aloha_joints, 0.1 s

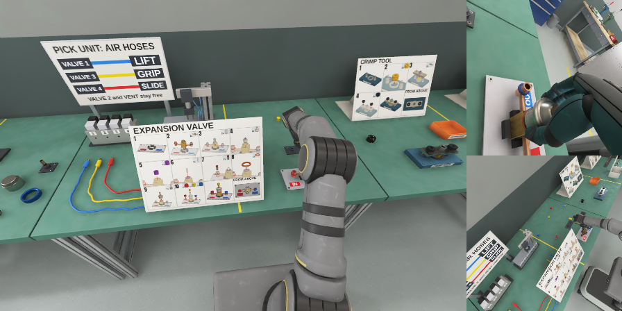R joints 16 44 5 74 -35 85 131, 484 -196 68, 0 0 -100, -67 -74 0, 29, tips 12 18 104, 18 58 105, 3 59 106. Torso joints 503. Base. Camera 21 150 656, 69 -8 -72, -11 -99 0
[0.277, 0.768, 0.089, 1.283, -0.612, 1.483, 2.286, 0.36, 0.012, 0.018, 0.104, 0.018, 0.058, 0.105, 0.003, 0.059, 0.106, 0.503, 0.000, 0.000, 0.000]

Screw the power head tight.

[0.278, 0.765, 0.089, 1.282, -0.612, 1.487, 2.285, 0.17, 0.013, 0.024, 0.103, 0.018, 0.055, 0.105, 0.003, 0.057, 0.105, 0.503, 0.000, 0.000, 0.000]
